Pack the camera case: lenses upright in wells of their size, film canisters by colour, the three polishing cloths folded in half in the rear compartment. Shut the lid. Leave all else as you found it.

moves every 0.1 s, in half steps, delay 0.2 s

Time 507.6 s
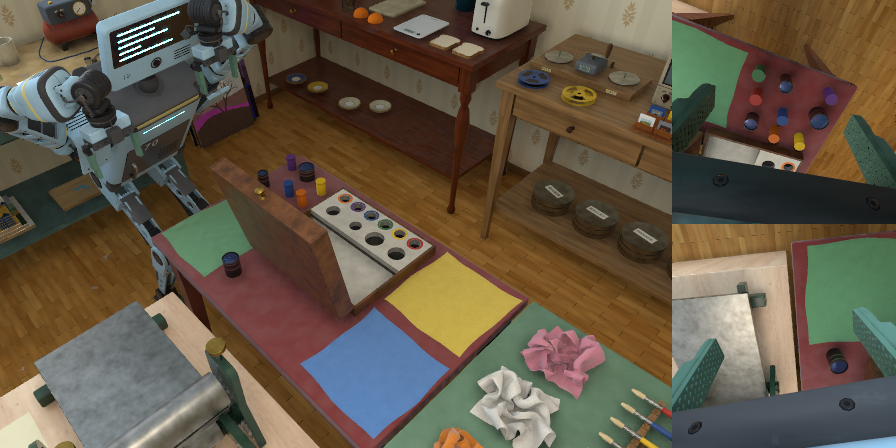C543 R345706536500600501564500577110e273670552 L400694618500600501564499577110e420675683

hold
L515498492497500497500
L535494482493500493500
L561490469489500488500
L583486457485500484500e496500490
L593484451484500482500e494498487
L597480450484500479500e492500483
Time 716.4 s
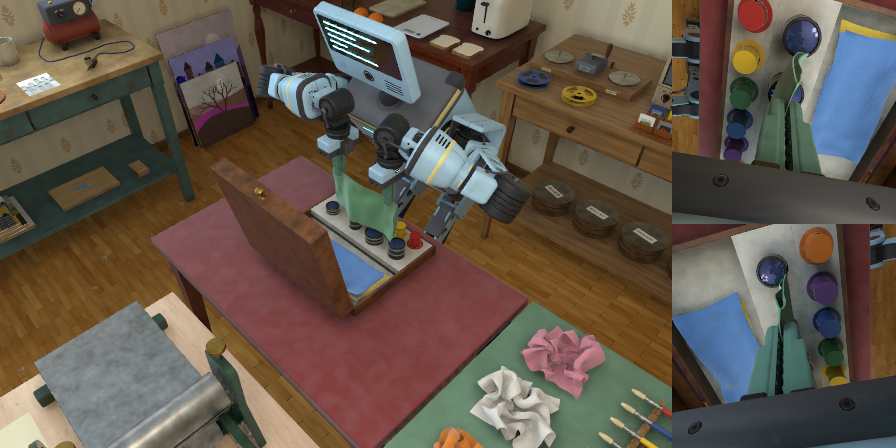C543 R487736561500600500573501568002e440695621 L519736527500600499427500432002e586711500

R499504496
hold
hold
hold
R499502499 L497502497
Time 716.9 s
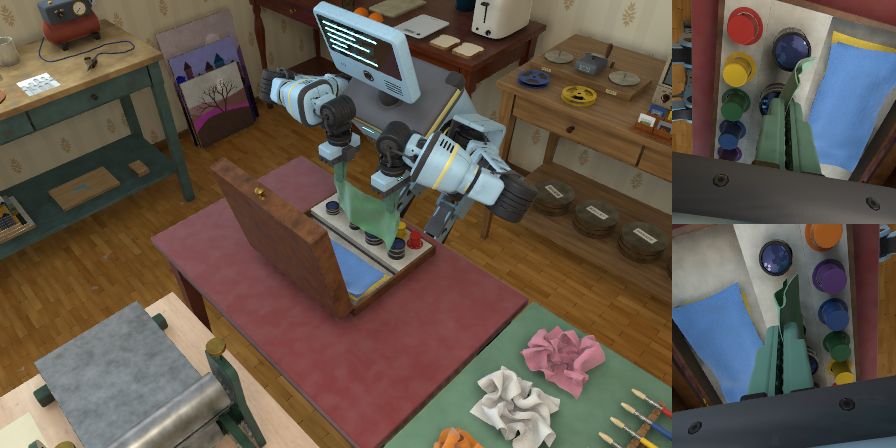C543 R488739557500600499573500568002e442696618 L521738522501600499427500432002e589711500

R489512488 L489512488
R480522475 L479524476
R472530469 L472530469
R467532470 L469532469
R469532472 L469532472
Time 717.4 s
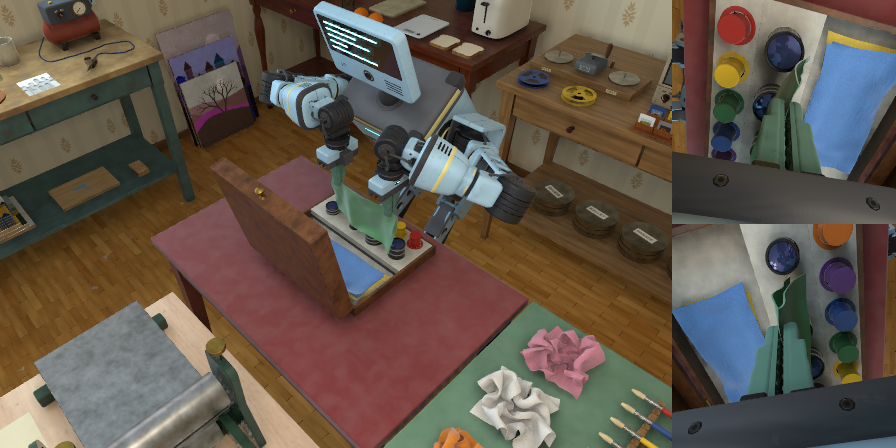C543 R486741554500600499573501568002e442698617 L518741520501600499427500432002e588712500

R469534472 L470534473
R470534473e499516493 L470534473
R470536473e500516492 L470536473e485508498
R473536473e500520492 L472538475
R474538475 L473536476
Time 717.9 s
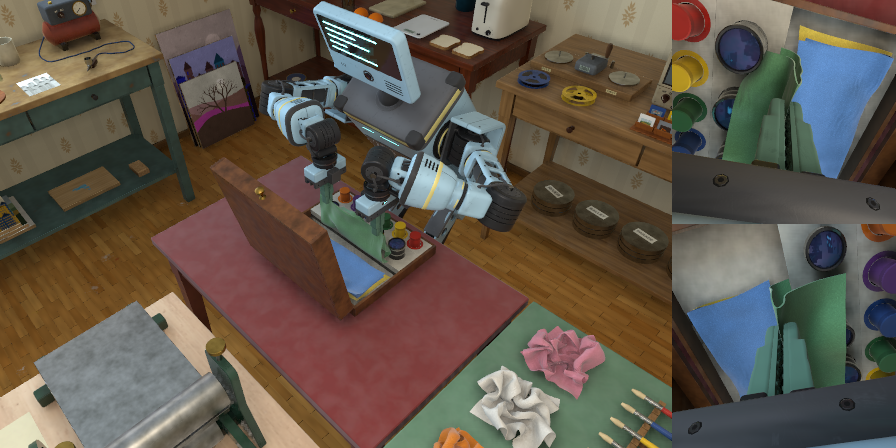C543 R478750546500600500573500568002e441704614 L510750512501600500427500432002e583716499

R480530481 L480530481501500501500
R484520488 L485520487
R493510495 L495510494
L499502499
hold
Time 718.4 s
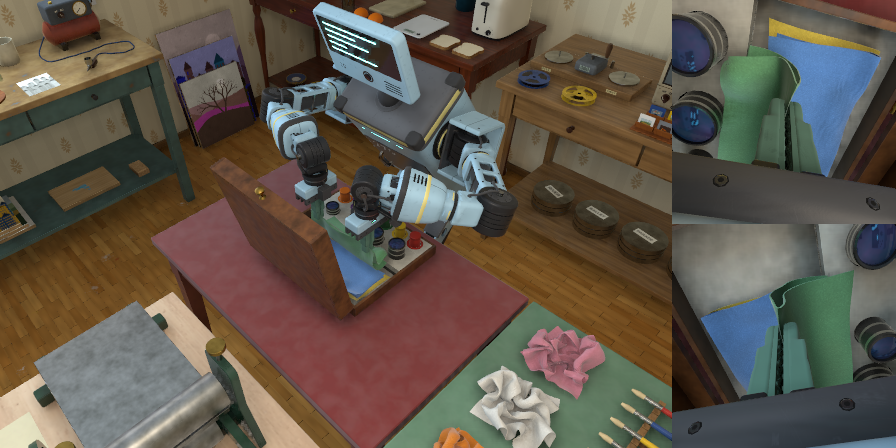C543 R472759541500600500573500568002e441709612 L504758506501600500427500432002e579720498

hold
hold
R496502496 L497504497
R492506491 L493506493
R488512489 L488510489
R485514487 L485514487
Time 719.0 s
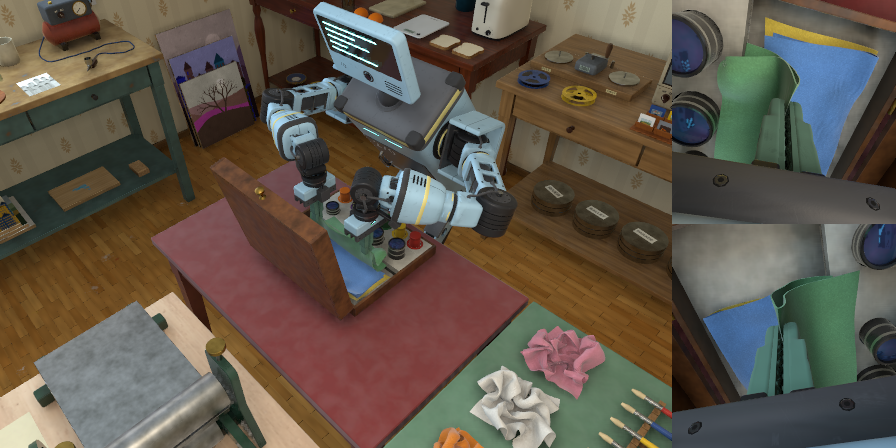C543 R471759540500600499573501568002e441710612 L503759506500600500427500432002e579720498

R484512485 L484516485
R487514485 L484514485499500501500
R485514487 L484514485
R484514485 L484514485
R484514485501500501500 L484516485
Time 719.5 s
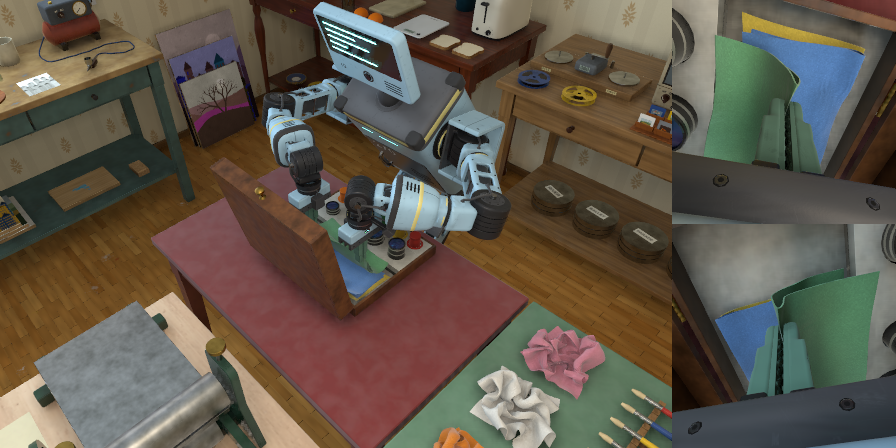C543 R467763536500600500573500568002e442712610 L499763502500600500427500432002e576721498

R485516487 L485516487
R487516485500500500500 L487516485
R485516487 L487516485e490502501
R485516487 L485516487e487502501
R485516487e510506491 L485516487e487504501
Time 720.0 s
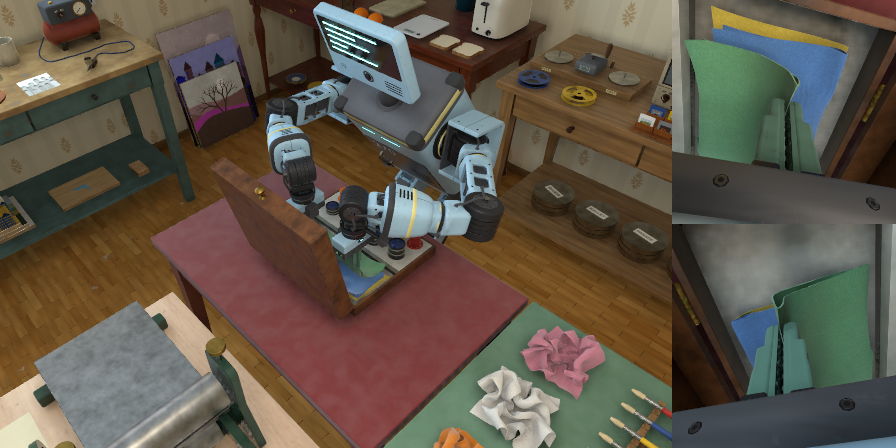C543 R463767532500600500573500568002e444716608 L495767498500600500427500432002e572723498

R485518487e507502493 L486516488e486502502
R485516487e509506492 L485516487
R486518488 L485518487
R485516487 L485516487
R489512488 L489512488
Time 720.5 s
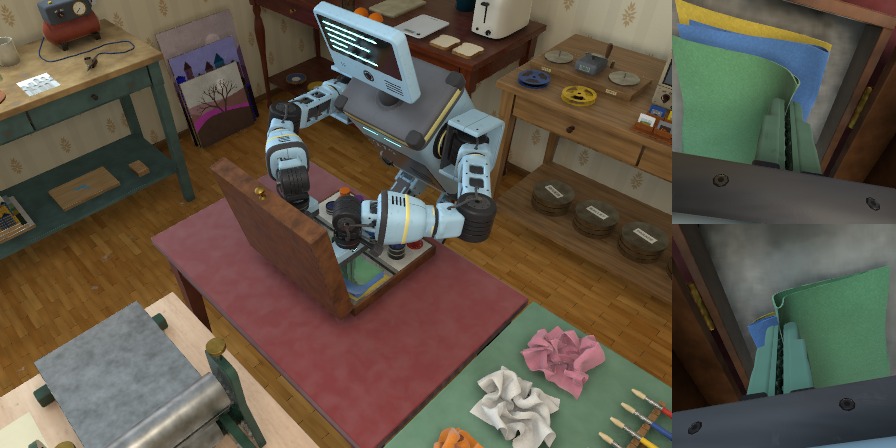C543 R459772529500600500573500568002e446718605 L491772494500600500427500432002e568724498

R493508493 L493508493
hold
L497500500
R500500500
L500500500
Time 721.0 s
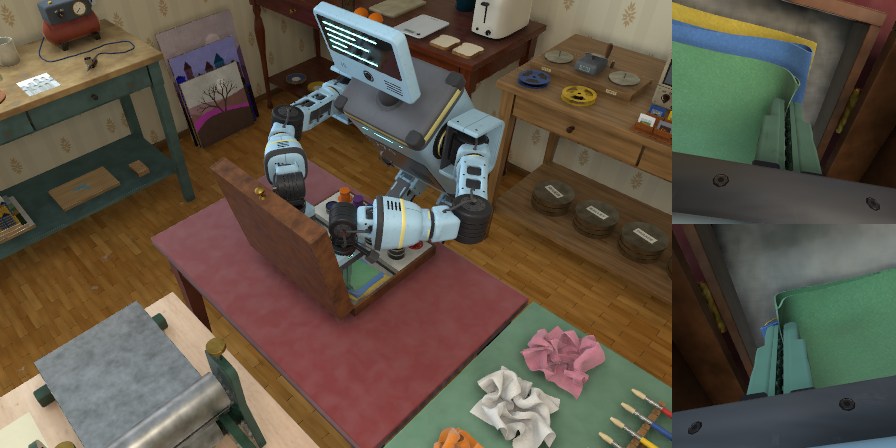C543 R457774527500600500573500568002e448720604 L489774492500600499427500432002e566725499

R500500500500500500524 L500500500500498500524
R500500500
L500500500
hold
hold
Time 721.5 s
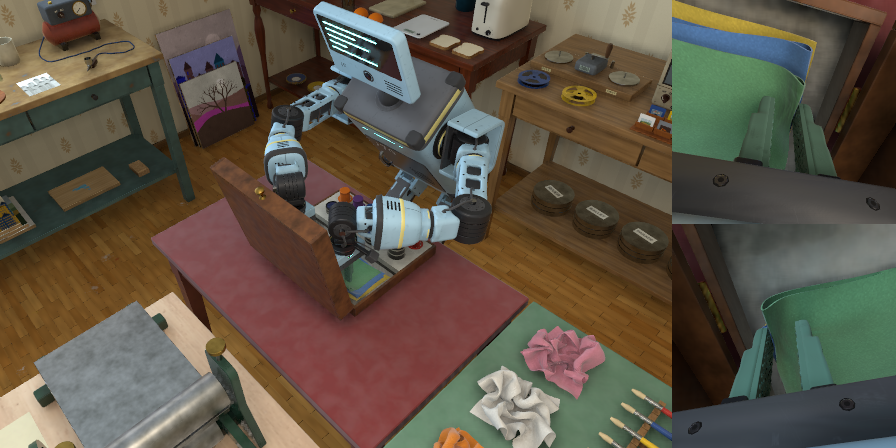C543 R457774527500600500573500568026e448720604 L489774492500600499427500431025e566725499

hold
R500490500 L500490500
R499476499 L499478499501502501500
R499464499 L499464499
R500458500500500500518 L501458499501500499518
R504458504 L506458503
R511460509 L511460509
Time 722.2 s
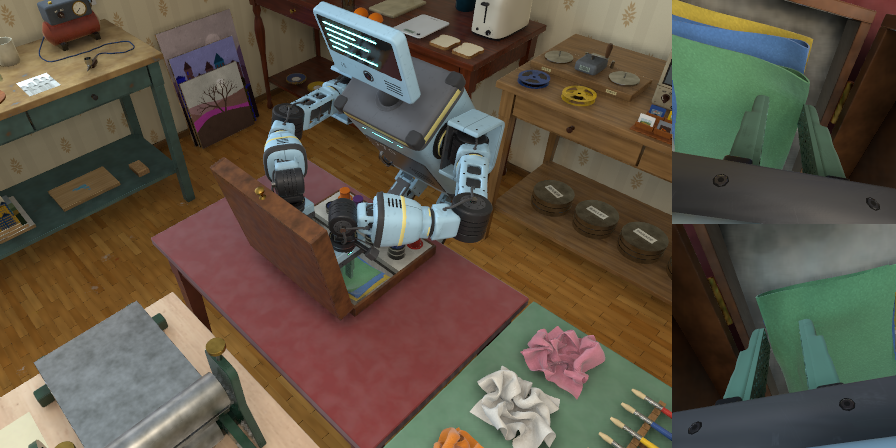C543 R457770526500600500573500568026e449718604 L489770492499600500427500432026e566724499

R516464515 L518464516
R522466521 L523466520
R524468524e489474512 L524468521
R524466521e494470514 L523468522
R524468521 L523468522
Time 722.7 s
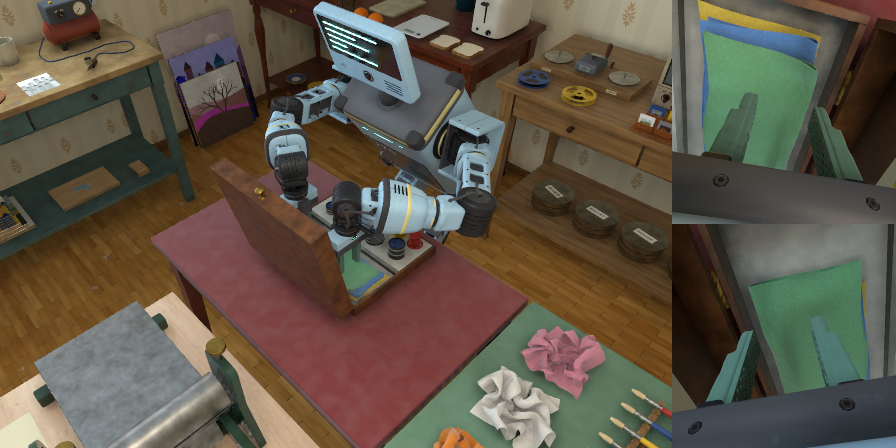C543 R460759529500600500573500568044e447713606 L492759495500600500427500432044e568720499

R524468524 L524468524e520482501
R523468522 L524468521e521478502
R524468521 L524468521e518482502
R519476518501500499500 L519478518
R512480511 L512482511
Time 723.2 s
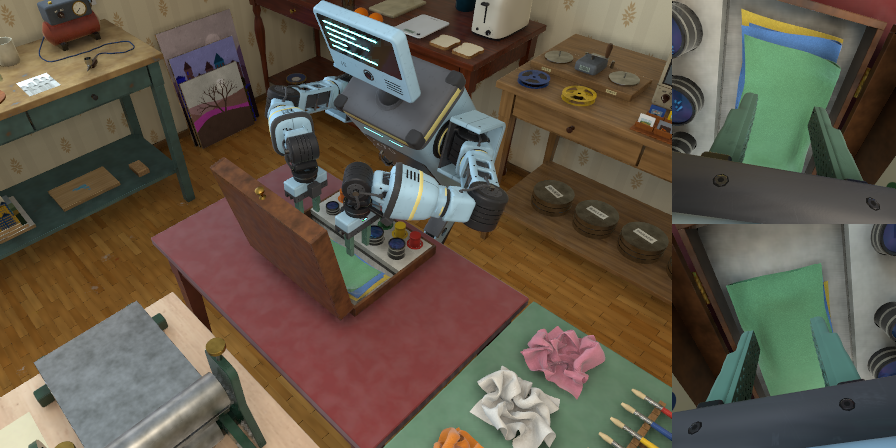C543 R466750535500600500573501568044e445705610 L499750501500600500427500432044e574715499

R505492506 L505492506
L501498501500502500500
hold
hold
B499500500
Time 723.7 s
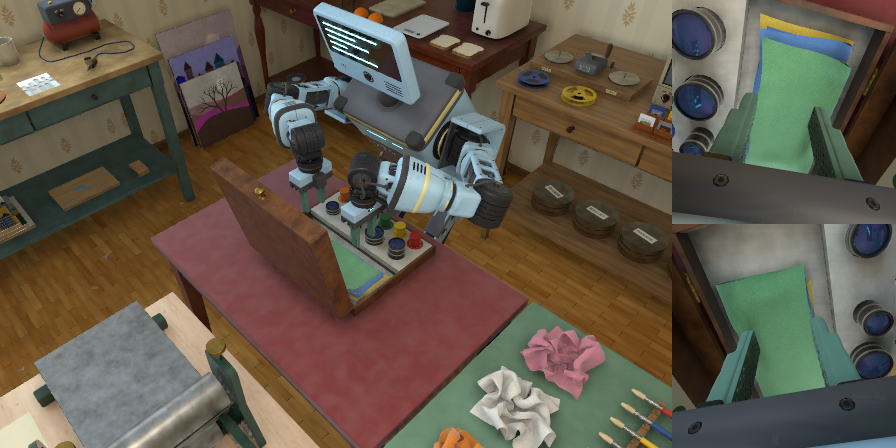C543 R469746538500600500573500568044e445704611 L502746504500600500427500432044e576714499

B490500500
B475500500
R506496503 B461501500
B454501500
B456501500
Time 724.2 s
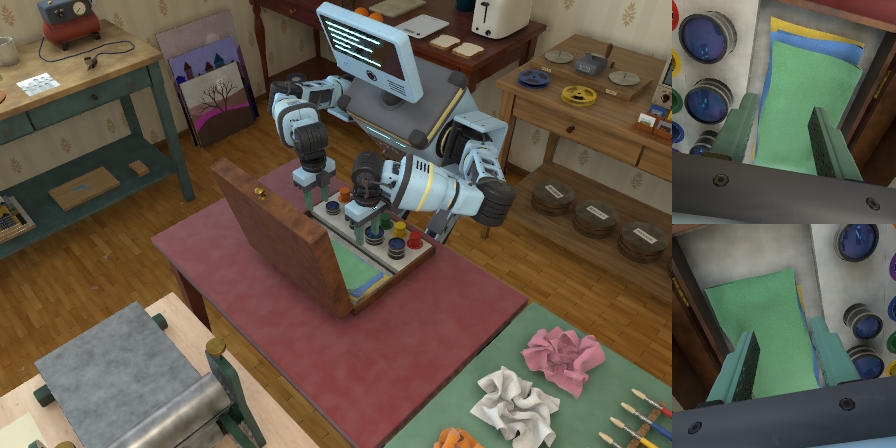C543 R472747541501600501573499568044e448704614 L504747506500600501426501432044e579714503

B467500500
B484500500
hold
hold
hold
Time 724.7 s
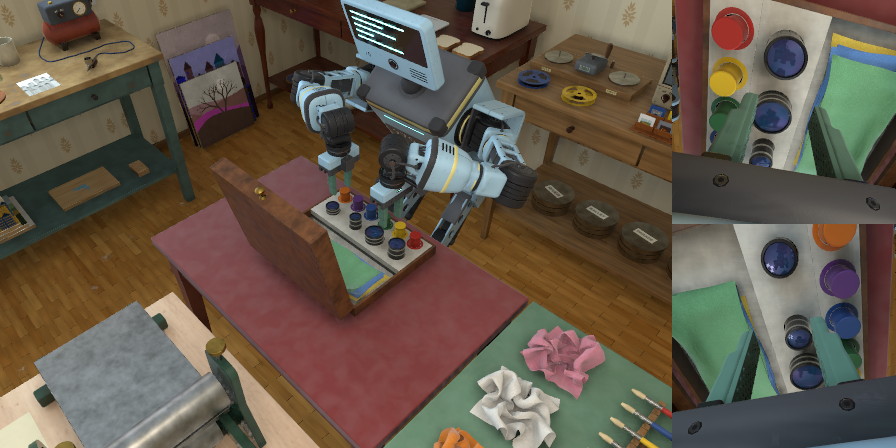C543 R488746555500600500573500568044e463704627 L520746521500600500426500432044e594714516

hold
hold
hold
hold
R492500510499500499540 L494492500501494504506
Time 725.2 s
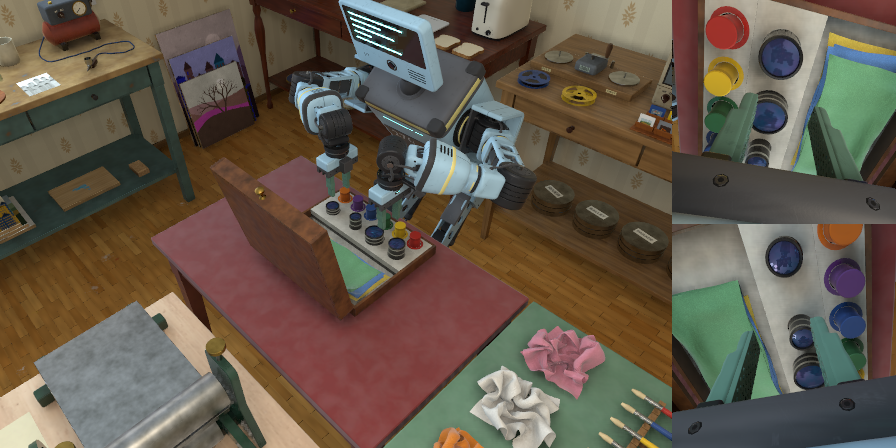C543 R487746554500600500573500568044e462704627 L519746520500600500426500432044e593714515

R485500519499500499540 L487482501504486507500
R475500528497502497540 L480474502505478512500
R470500533496502496540 L474468502505474514500
R468500537496500496527 L473464500505472514500
R470500538496500496500 L473464500505472514500
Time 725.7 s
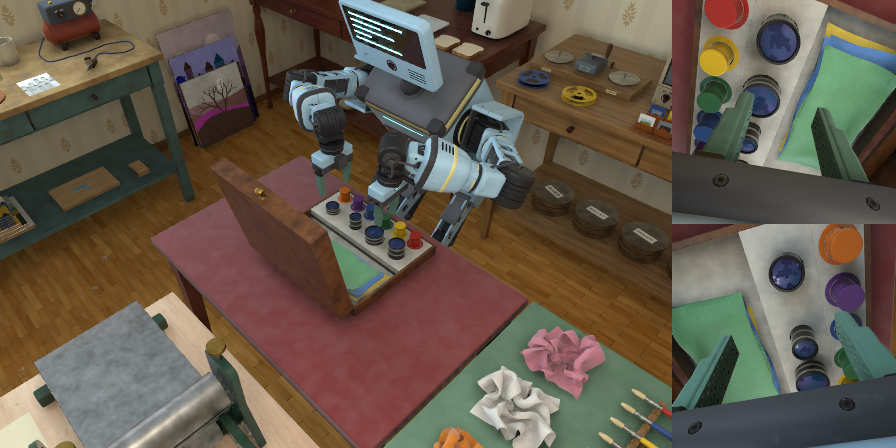C543 R484746558501600499574500568083e458704631 L516743520495600502433498425050e593713515

R467500538e464498546 L475466499506472516500
R467500538497502497500 L475466499506472516500
R468500537494502497500 L473464500506470516500
R468500537494500497500 L472464499505470514500
R467500538497500497500 L472464499503472516500
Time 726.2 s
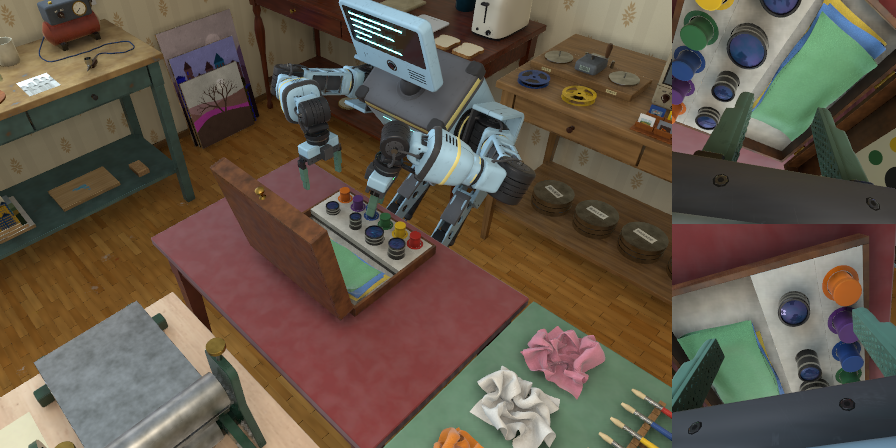C543 R474746569505600495574500567110e447705643 L508732519478597504459494409050e592711516

R468500537497502497500 L475466499505472517500e501484504
R468500537496502496500 L476466497506472516500e501486504
R468500537496500496500 L475466496506472516500e496488504
R468502537496500496500 L472466496506472516500e494486505
R468502537 L471466494506472516500
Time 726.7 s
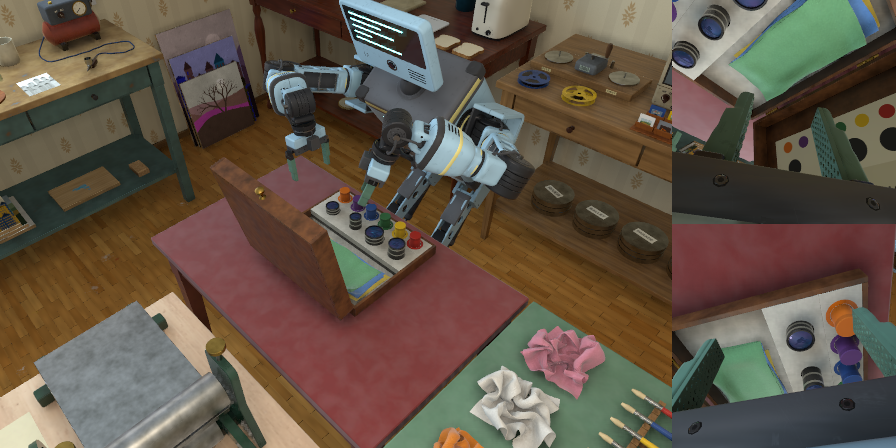C543 R465746579508599490575500566110e439708656 L501723519463593500486495401050e591707517

R470504538497502497500 L472468493505472514500
R470504538496502496500e483506553 L469468490503472516500
R470506538495500494500 L461460487501474518500
R471506537492502494500 L453452481495474518500
R473508538492502494500 L446452476491474519500
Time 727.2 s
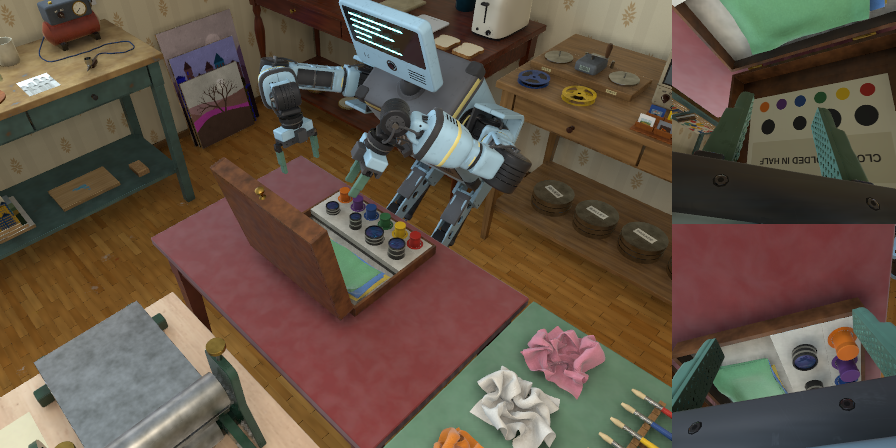C543 R457747589512598486576500565110e433711669 L493714517451587493513499401050e588704519

R473506538492502494500 L443454473489476521500
R473508538493502493500 L443454470492476521500
R473510538493502493500 L444452468492474521500
R473510538492502494500 L441454467491474519500e461474525
R473510538492502494500 L442454469489476521500
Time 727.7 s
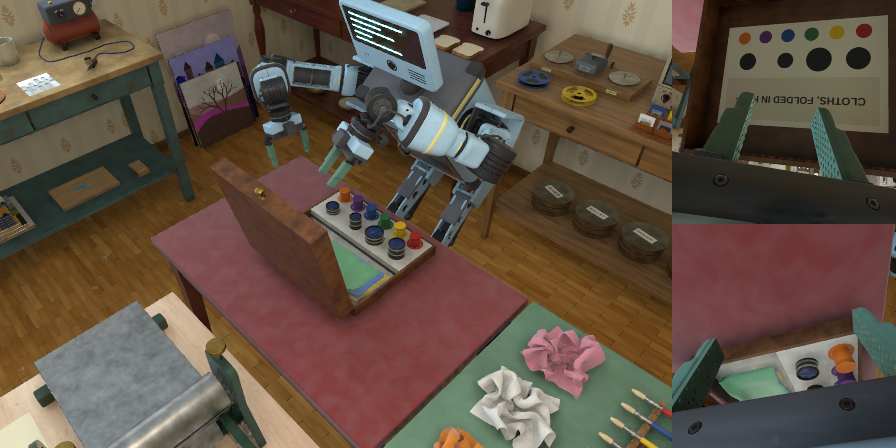C543 R449749600518596479577500564110e430716684 L478700510439575473537497407050e580698523

R473510538492502494500 L444452468489476521500
R474508537492502494500 L444454468491476519500
R473510538493502493500e504512555 L442456466491474519500
R474510537493502493500 L448458469491476519500
R480506529493502495500 L459464475491482517500
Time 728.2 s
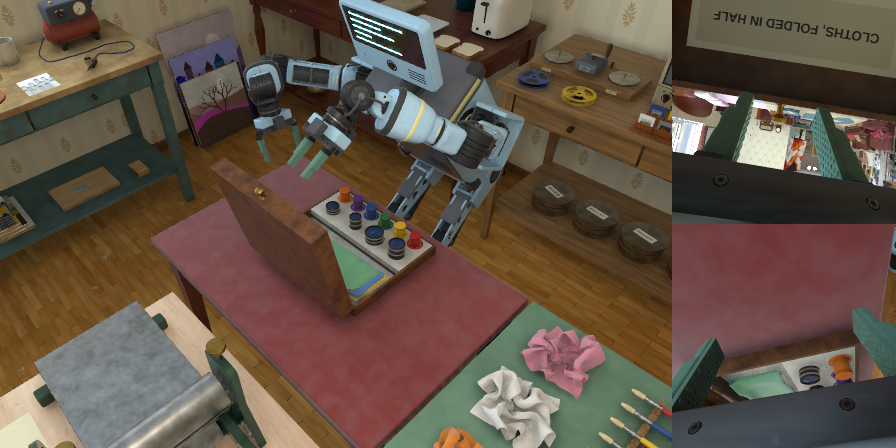C543 R443751609522593471578501563110e429722700 L464689502436562455556497417050e567693530

R486504521496500496500 L471476483494486511500
R492502510 L486488491
R497502503
L501500499499500501500
hold
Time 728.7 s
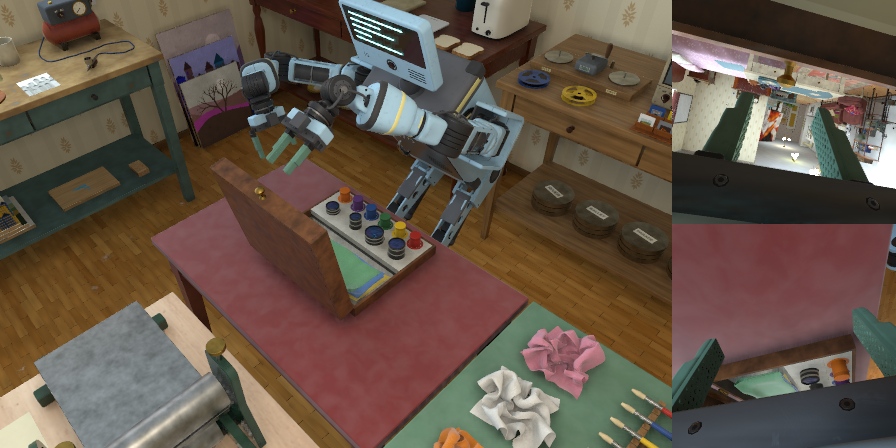C543 R438753616526591467579500562110e431724709 L454681496437551441568500427050e556690538

hold
L492506494
L485512487
R500500500 L478518482
L476522476
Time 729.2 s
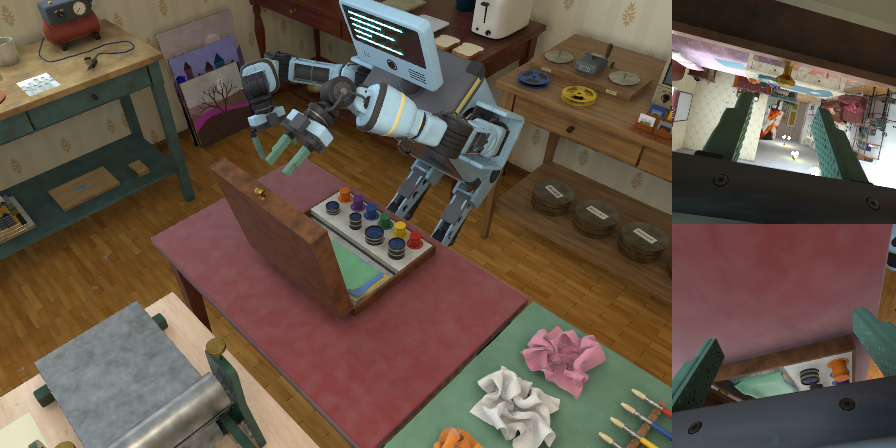C543 R438753616526591467579500562110e431724709 L453682495437550441568500427050e556691538

L473524473
L473522473
L472524475
L472522475500500500500
L478518479
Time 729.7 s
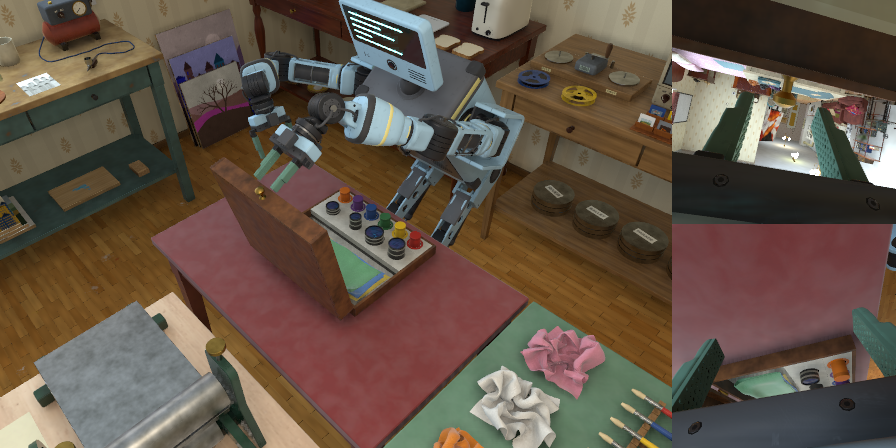C543 R438753616526591467579500562110e431724709 L446687489437550441568500427050e548694542

L485514487
L493506493
hold
hold
hold
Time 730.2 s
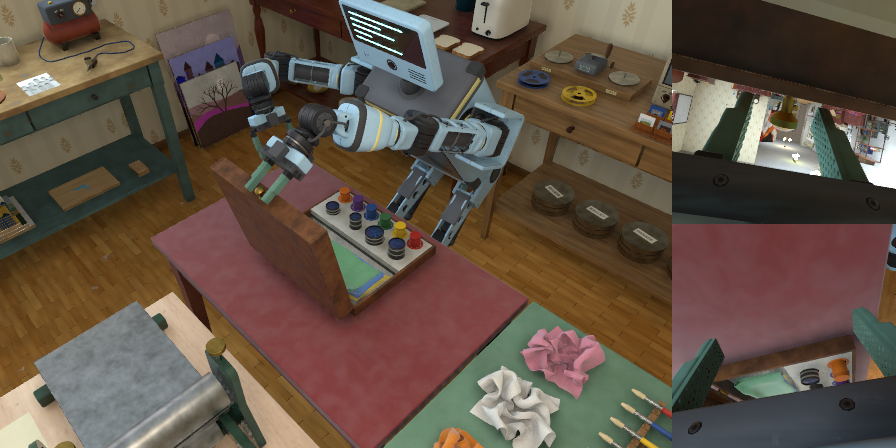C543 R438753616526591467579500562110e431724709 L442691485437550441568500427050e538697551

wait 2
L500500500500500500493
hold
L500500500500500500493
L500500500500500500493
L500500500500500500493
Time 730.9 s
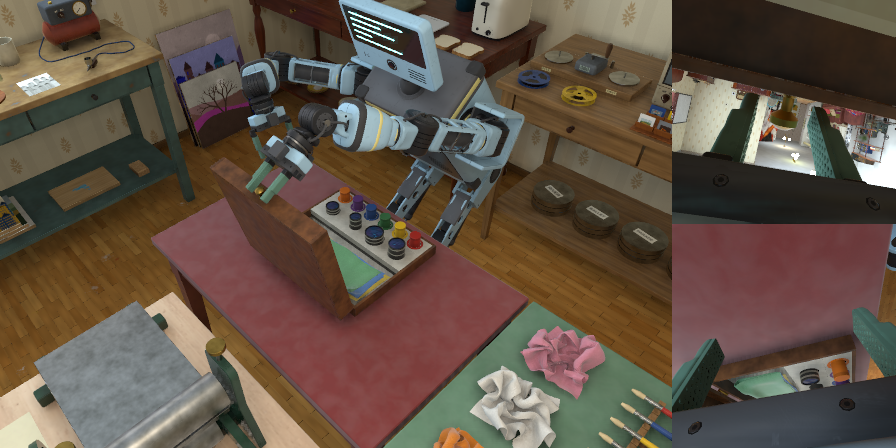C543 R438753616526591467579500562110e431724709 L442691485437550441568500427040e537697552

L500500500500500500493
L500500500500500500493
L500500500500500500493
L500500500500500500493
L500500500500500500493
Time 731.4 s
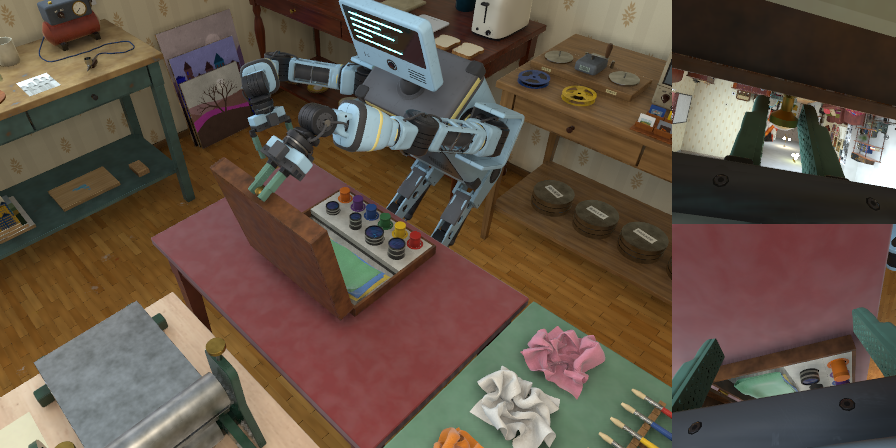C543 R438753616526591467579500562110e431724709 L442691485437550441568500427022e537697552

hold
L500500500500500500493
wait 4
L505496506501500499500
L514494512
L522492521503500497500
L528490525504500496500
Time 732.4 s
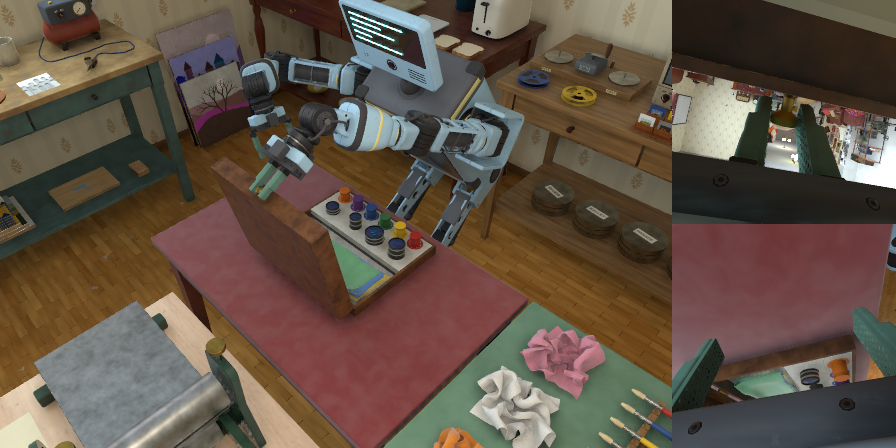C543 R438753616526591467579500562110e431724709 L442691485437551441568500427022e538697551

L530490527504500496500e544484471
L530490527503500497500
L530492527504500496500
L530492527504500496500
L530490527504500496500
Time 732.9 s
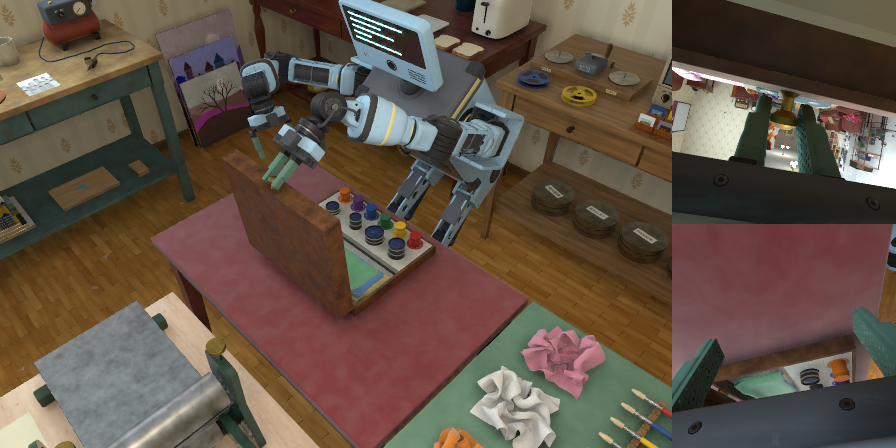C543 R438753616526591467579500562110e431725709 L450689492439554443568500427022e550694540

L530492527503500497500
L531492526503500497500
L533494527504500496500
L533494527
L533494527503498497500
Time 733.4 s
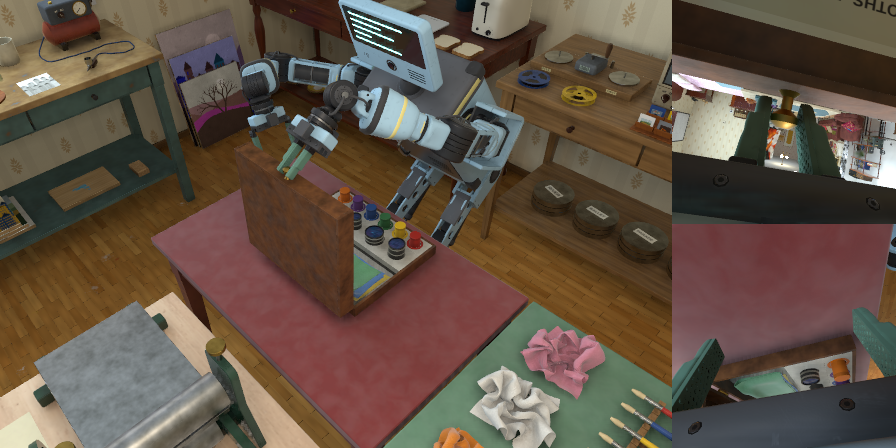C543 R438753616526591467579500562110e431725709 L458688499441559445568500426022e558692536

L533494527504498496500
L531496526504500496500e518504490
L531496526503500497500
L533498527503500497500
L534498526503500497500e515510487
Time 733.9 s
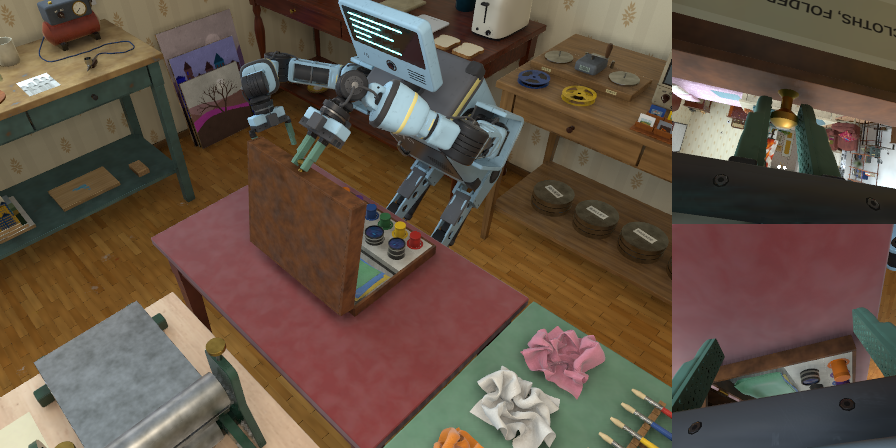C543 R438753616526591467579499562110e431725709 L466689507443563447568500427022e564691532

L533498524503498497500
L526498520503498497500
L522496515
L515494508501500499500
hold
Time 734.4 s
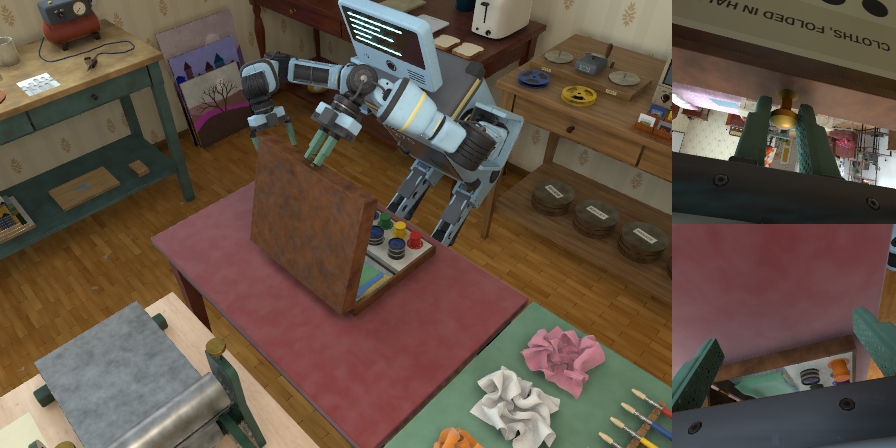C543 R438753616526591467579500562110e431725709 L472690513445566449568500427022e568693529

hold
L510494505
L516498512
L526502520501498499500
L530506524503498497500
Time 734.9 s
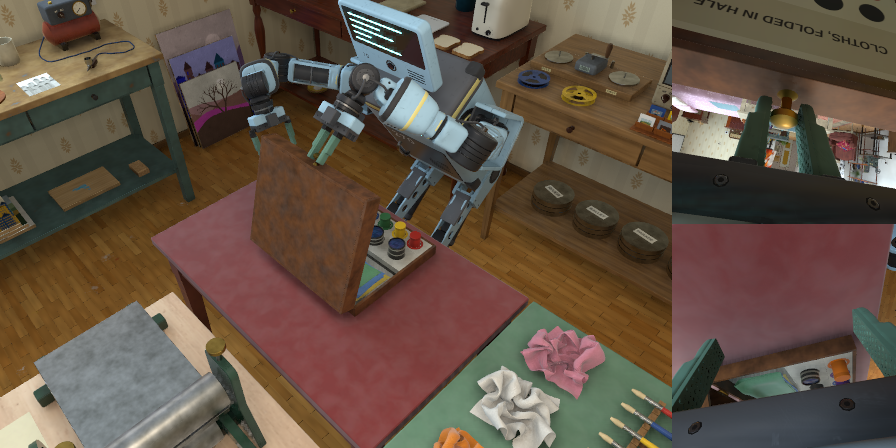C543 R438753616526591467579500562110e431725709 L474690514446567450568500427022e569693529

L531508526504498496500
L531510526504500496500
L531510526504500496500
L531512526504500496500
L531512526504500496500
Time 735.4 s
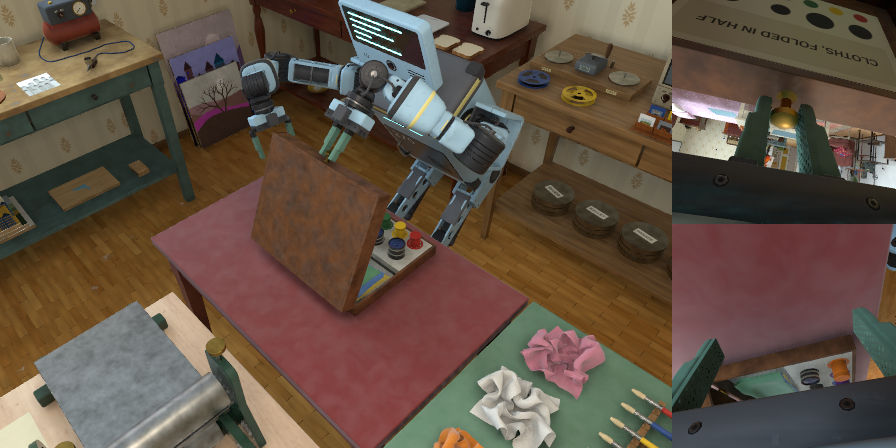C543 R438753616526591467579500562110e431725709 L481693521448570451568500427022e573694527

L531514526504500496500e517498495
L531514526504498496500e517498495
L531516526506498495500e516498497
L530516524506500495500
L530516524503500494500
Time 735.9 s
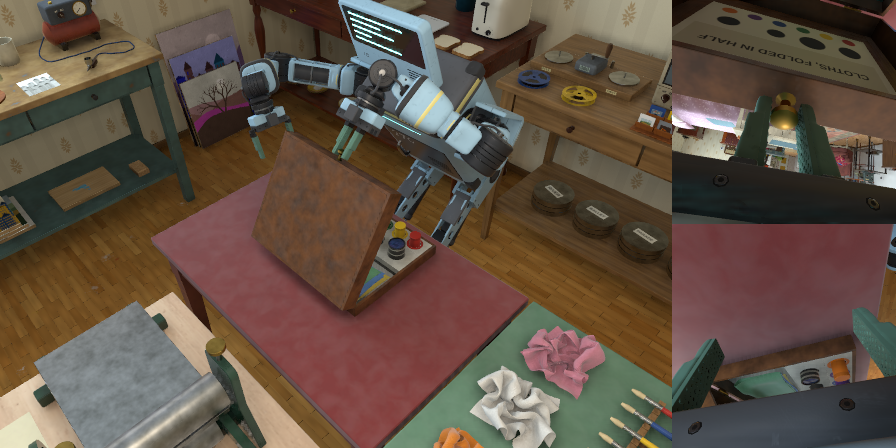C543 R438753616526591467579500562110e431725709 L489698528450573454568500427022e577695525

L530518524503500494500
L530518524506500495500
L529520523506500495500
L527520521504500496500
L523516517503500497500
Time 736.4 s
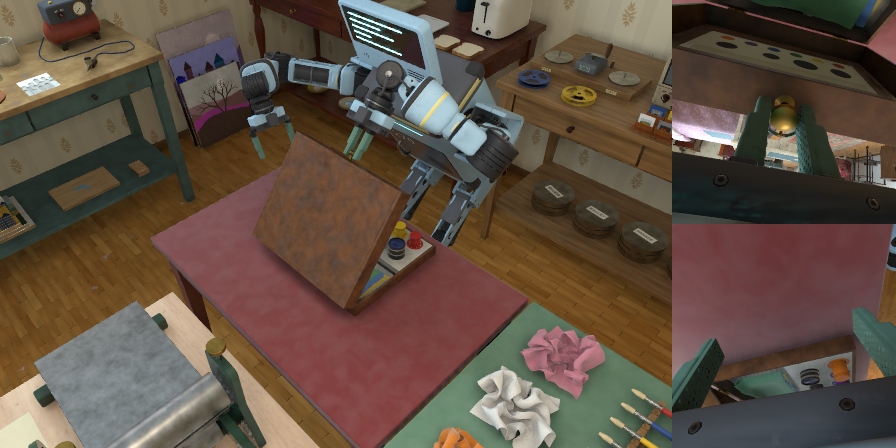C543 R438753616526591467579500562110e431725709 L495703534453577456568500427022e581696524

L518512514503498497500
hold
L507500502
L506498500501500499500
hold
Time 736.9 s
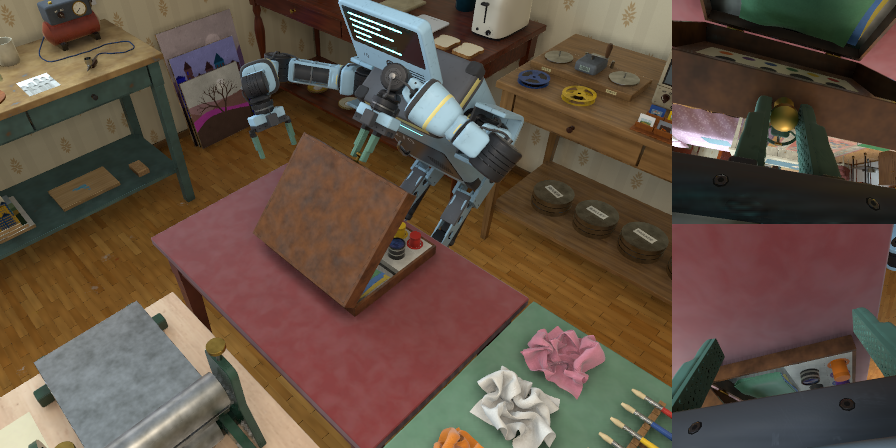C543 R438753616526591467579500562110e431725709 L499707538455579458568501427022e582697522

hold
L507502505502500496500
L511508509503500494500
L516516515503502494500
L520522519503502494500
L520524519503500494500
L520524519503500494500e509502498
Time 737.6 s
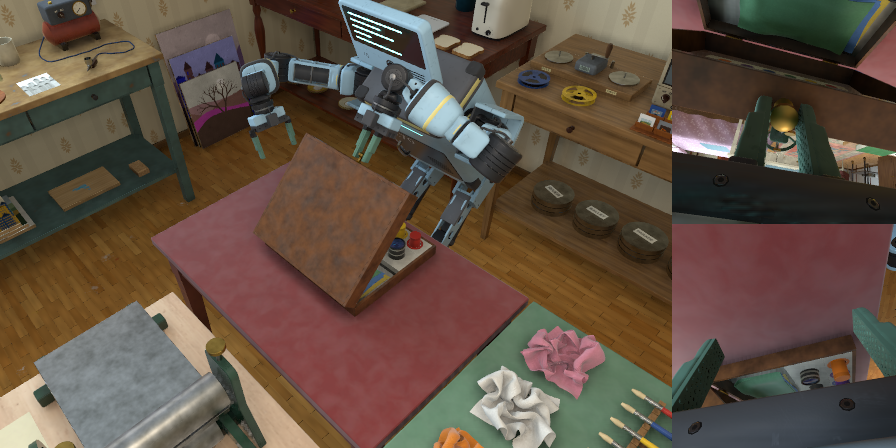C543 R438753616526591467579500562110e431725709 L501709540457581460568500427022e583698522

L520524519504500496500e510504496
L520528519504500496500e507506496
L519528518506500495500e507506496
L519528518506500495500
L518528516503500494500
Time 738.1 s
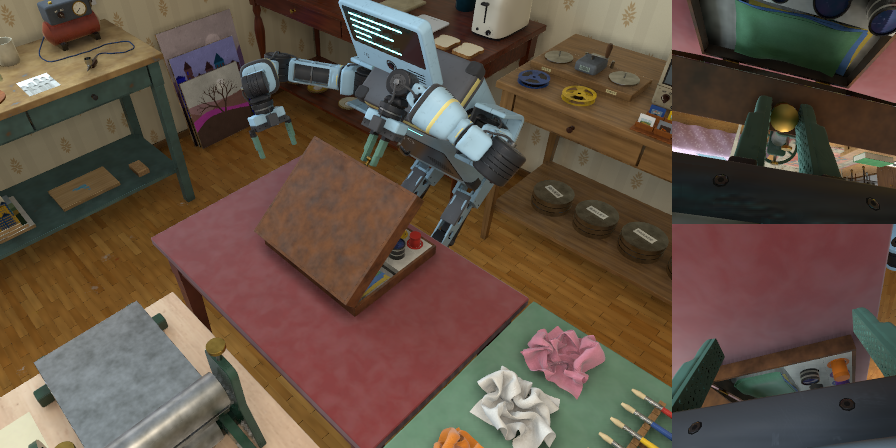C543 R438753616526591467579500562110e431725709 L506716545459583462568500427022e585699521

L518528516503500494500
L518530516504500496500
L515530516504500496500
L515530516504500496500
L515530516503500494500
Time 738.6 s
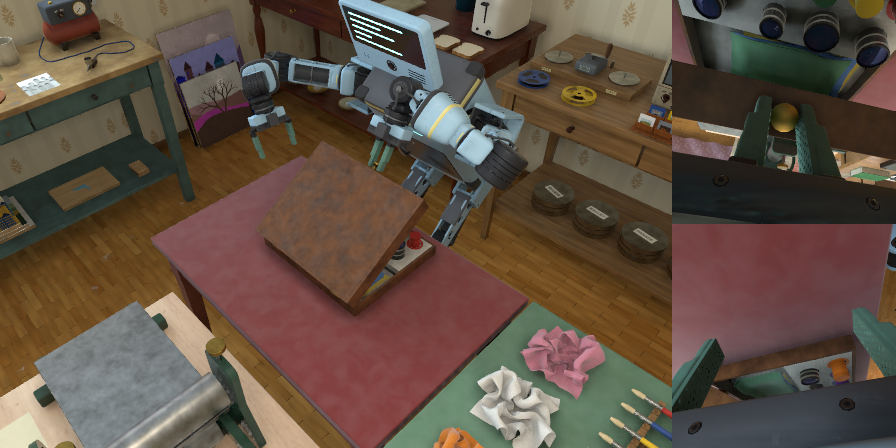C543 R438753616526591467579500562110e431725709 L511724550463586465568500427022e586702520

L515530513503500494500
L513528515504502496500
L511524512
L508516509503500497500
L504508504
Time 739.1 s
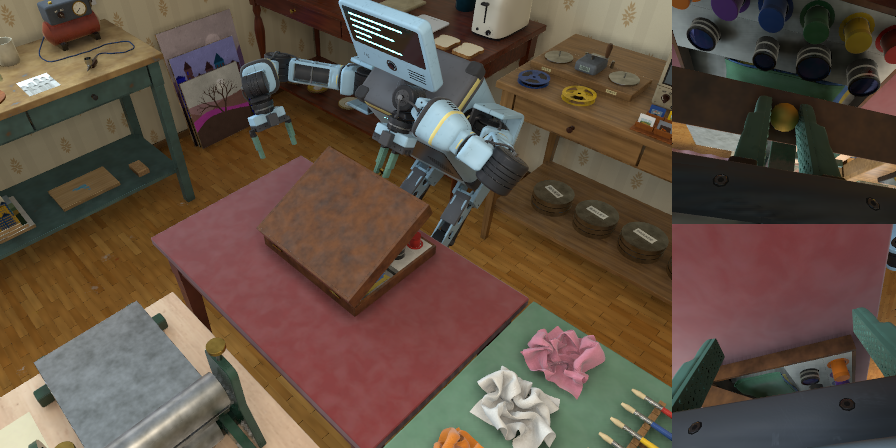C543 R438753616526591467579500562110e431725709 L515733554467589468568500427022e587705518

hold
hold
hold
L503504503
L505510506
L507518507501500499500
